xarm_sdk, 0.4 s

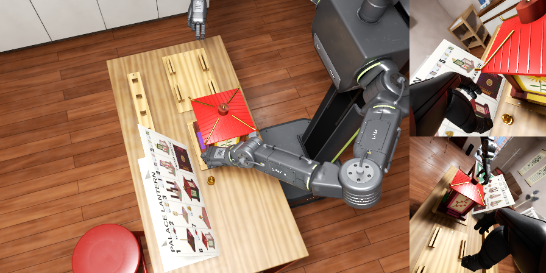R 463 -278 281, 0 0 -100, 36 93 0, 51, tips 13 8 105, 20 71 106, 5 71 105, -8 34 56, -18 33 50. L 541 178 182, -1 0 -100, -81 58 0, 45, tips 13 -11 104, 20 -68 106, 5 -68 106, -8 -34 56, -18 -33 50. Base. Camera 718 599 1296, -13 -42 -90, -96 28 1
right.set_servo_cartesian([463.3, -278.2, 281.3, 179.9, -0.3, 158.7])
right.set_gripper_position(534)
right.move_thumb(12.6, 7.7, 104.9)
right.move_index(19.6, 70.9, 105.6)
right.move_middle(5.3, 70.8, 105.3)
right.move_ring(-8.3, 34.0, 55.5)
right.move_little(-17.6, 33.1, 50.1)
left.set_servo_cartesian([541.1, 177.9, 181.8, 179.9, -0.4, -125.8])
left.set_gripper_position(473)
left.move_thumb(12.7, -10.5, 104.4)
left.move_index(19.8, -68.0, 105.6)
left.move_middle(5.0, -67.9, 105.5)
left.move_ring(-8.4, -33.7, 55.7)
left.move_little(-17.9, -32.9, 50.2)
base.move(0.0, 0.0, 0.0)

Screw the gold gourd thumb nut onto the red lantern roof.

right.set_servo_cartesian([463.4, -278.6, 281.4, 179.9, -0.3, 158.7])
right.set_gripper_position(533)
right.move_thumb(12.5, 7.4, 104.8)
right.move_index(19.6, 71.0, 105.6)
right.move_ring(-8.3, 34.0, 55.4)
right.move_little(-18.2, 33.1, 49.5)
left.set_servo_cartesian([556.3, 180.3, 86.5, 180.0, 0.1, -113.4])
left.set_gripper_position(474)
left.move_thumb(12.8, -11.0, 104.1)
left.move_index(19.8, -68.2, 105.6)
left.move_middle(5.0, -67.3, 105.2)
left.move_ring(-8.4, -33.8, 55.2)
left.move_little(-17.7, -33.3, 49.8)
base.move(-0.1, -0.1, 0.0)
